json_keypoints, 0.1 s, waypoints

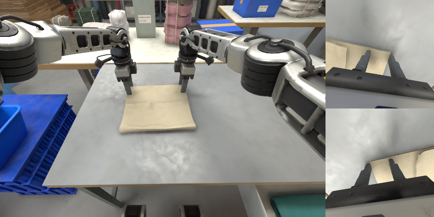R 604 -87 757, -4 4 -100, -100 -5 4, 48. L 589 144 758, -3 -4 -100, 100 6 -4, 48. Base. Head 0 49. Camera 118 0 1158, 66 0 -75, 0 -100 0
{"right": {"points": [608.7, -92.3, 877.1, 637.9, -85.5, 756.1, 570.2, -88.9, 758.5]}, "left": {"points": [593.1, 148.2, 878.1, 623.1, 145.7, 757.0, 555.2, 141.8, 759.4]}, "base": [0.0, 0.0, 0.000], "head": [0.000, 0.850]}

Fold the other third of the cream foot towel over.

{"right": {"points": [606.9, -92.4, 873.1, 632.1, -85.8, 752.2, 572.4, -88.8, 754.4]}, "left": {"points": [591.1, 148.1, 876.0, 617.1, 145.4, 755.1, 557.2, 142.0, 757.2]}, "base": [0.3, 0.0, 0.000], "head": [0.000, 0.848]}
